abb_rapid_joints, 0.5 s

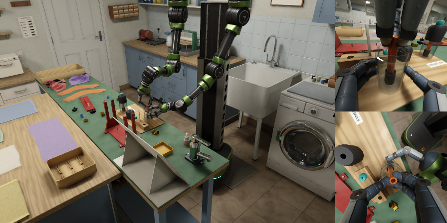R joints -5 12 94 -25 -82 -135, 571 -215 976, -7 6 -100, -74 67 9, 4, tips 0 -10 143, 12 11 145, -12 11 145. L joints -32 20 40 103 -53 -24, 564 -211 911, 71 -67 -21, -68 -73 0, 54, tips 0 35 145, 12 -35 146, -12 -36 146. Torso joints 765. Camera 1754 690 1722, -75 -46 -48, -51 86 -4
T_ROB_R: MoveAbsJ [-5.2,12.0,94.1,-25.2,-81.9,-134.8], vmax, fine, tool0;
T_ROB_R: g_MoveTo 4.2;
T_ROB_R: Set_thumb [0.0,-10.0,143.5];
T_ROB_R: Set_index [11.5,11.3,145.3];
T_ROB_R: Set_middle [-11.5,11.3,145.0];
T_ROB_L: MoveAbsJ [-31.8,19.7,39.6,102.6,-52.7,-23.8], vmax, fine, tool0;
T_ROB_L: g_MoveTo 53.7;
T_ROB_L: Set_thumb [0.0,35.3,145.0];
T_ROB_L: Set_index [11.5,-35.1,146.4];
T_ROB_L: Set_middle [-11.5,-36.0,146.4];
Set_torso [764.8];

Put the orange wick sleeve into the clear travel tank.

T_ROB_R: MoveAbsJ [-5.2,13.1,95.6,-25.4,-84.6,-135.0], vmax, fine, tool0;
T_ROB_R: g_MoveTo 12.9;
T_ROB_R: Set_thumb [0.0,-14.4,144.0];
T_ROB_R: Set_index [11.5,14.4,145.7];
T_ROB_R: Set_middle [-11.5,14.5,145.5];
T_ROB_L: MoveAbsJ [-31.8,19.7,39.5,102.6,-52.7,-23.9], vmax, fine, tool0;
T_ROB_L: g_MoveTo 37.5;
T_ROB_L: Set_thumb [0.0,8.7,137.0];
T_ROB_L: Set_index [11.5,-13.1,141.4];
T_ROB_L: Set_middle [-11.5,-13.5,141.4];
